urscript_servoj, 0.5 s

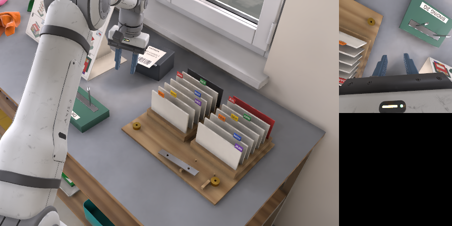R joints -22 49 72 6 65 -2, 642 259 157, -14 5 -99, -35 93 10, 39. Torso joints 480. Camera -30 -309 826, 62 36 -70, 56 -83 6
servoj([-0.3845, 0.8480, 1.2649, 0.1085, 1.1428, -0.0265])
rq_move(166)
set_torso([0.480])

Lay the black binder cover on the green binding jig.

servoj([-0.2457, 0.8666, 1.2006, 0.1226, 1.1085, -0.5313])
rq_move(217)
